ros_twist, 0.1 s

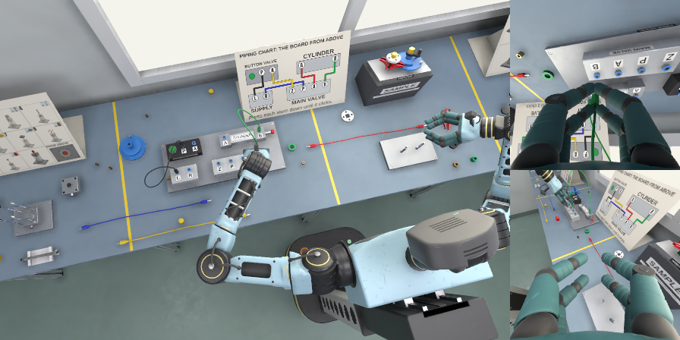R 402 -236 290, 37 74 -56, 89 -45 -1, 18, tips 19 -17 131, 19 17 131, -19 17 131, -19 -17 131. L 489 305 135, 43 -10 -90, 19 98 -2, 0, tips 19 5 131, 19 -6 131, -19 -8 132, -19 9 132. Base. Camera 114 402 1302, 27 -7 -96, -22 -97 0

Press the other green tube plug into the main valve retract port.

right_twist: {linear: {x: 0.000, y: 0.000, z: 0.000}, angular: {x: 0.00, y: 0.00, z: 0.00}}
right_gripper: {position: 0.018}
right_thumb: {thumb_x: 0.000, thumb_y: 0.000, thumb_z: 0.000}
right_index: {index_x: 0.000, index_y: 0.000, index_z: 0.000}
right_middle: {middle_x: 0.000, middle_y: 0.000, middle_z: 0.000}
right_ring: {ring_x: 0.000, ring_y: 0.000, ring_z: 0.000}
left_twist: {linear: {x: 0.000, y: 0.000, z: 0.000}, angular: {x: 0.00, y: 0.00, z: 0.00}}
left_gripper: {position: 0.000}
left_thumb: {thumb_x: 0.000, thumb_y: 0.000, thumb_z: 0.000}
left_index: {index_x: 0.000, index_y: 0.000, index_z: 0.000}
left_middle: {middle_x: 0.000, middle_y: 0.000, middle_z: 0.000}
left_ring: {ring_x: 0.000, ring_y: 0.000, ring_z: 0.000}
cmd_vel: {linear: {x: 0.000, y: 0.000}, angular: {z: 0.00}}
